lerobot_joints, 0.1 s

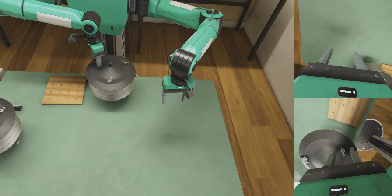R joints 111 11 -96 106 -71 82 147, 445 64 203, -1 0 -100, -81 -59 0, 46. L joints 110 54 -100 78 -81 98 -144, 653 437 243, 0 1 -100, 22 -98 -1, 70. Torso joints 557. Camera 1215 336 945, -62 -1 -79, -11 99 8
{"right_j1.pos": 110.6, "right_j2.pos": 11.1, "right_j3.pos": -96.2, "right_j4.pos": 106.4, "right_j5.pos": -70.8, "right_j6.pos": 82.2, "right_j7.pos": 146.7, "right_grip.pos": 42, "left_j1.pos": 109.5, "left_j2.pos": 54.3, "left_j3.pos": -99.6, "left_j4.pos": 78.4, "left_j5.pos": -80.8, "left_j6.pos": 98.4, "left_j7.pos": -143.8, "left_grip.pos": 64, "t1.pos": 556.6}

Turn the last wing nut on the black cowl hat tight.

{"right_j1.pos": 107.9, "right_j2.pos": 11.5, "right_j3.pos": -93.1, "right_j4.pos": 106.6, "right_j5.pos": -73.0, "right_j6.pos": 84.9, "right_j7.pos": 118.7, "right_grip.pos": 42, "left_j1.pos": 109.5, "left_j2.pos": 54.3, "left_j3.pos": -99.6, "left_j4.pos": 78.4, "left_j5.pos": -80.8, "left_j6.pos": 98.4, "left_j7.pos": -143.8, "left_grip.pos": 64, "t1.pos": 556.6}
